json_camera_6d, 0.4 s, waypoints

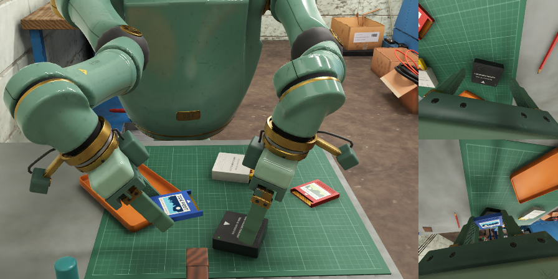R -73 94 624, 53 65 55, -34 -43 84, 56. L 70 109 668, -26 82 51, -32 42 -85, 97. Camera 1254, 1 -89 -45
{"right": {"position": [-0.073, 0.094, 0.624], "rotation": [-0.775, 0.632, 0.004, -0.344, -0.427, 0.836], "gripper": 0.056}, "left": {"position": [0.070, 0.109, 0.668], "rotation": [0.913, 0.379, -0.152, -0.317, 0.424, -0.848], "gripper": 0.097}}

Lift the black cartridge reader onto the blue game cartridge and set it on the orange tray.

{"right": {"position": [-0.073, 0.094, 0.623], "rotation": [-0.774, 0.633, 0.004, -0.344, -0.427, 0.836], "gripper": 0.046}, "left": {"position": [0.071, 0.144, 0.688], "rotation": [0.915, 0.374, -0.154, -0.315, 0.419, -0.852], "gripper": 0.097}}
